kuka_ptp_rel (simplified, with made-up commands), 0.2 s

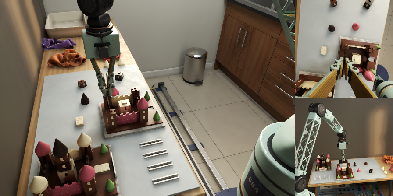R joints 37 29 108 0 43 53, 595 -429 947, 0 0 -100, -100 0 0, 5. Torso joints 22. Base. Camera 646 322 1454, -23 -77 -60, -96 28 0

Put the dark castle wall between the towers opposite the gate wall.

PTP_REL {A1 0.03, A2 0.20, A3 0.29, A4 0.00, A5 -0.49, A6 -0.02}
GRIP(7.2)
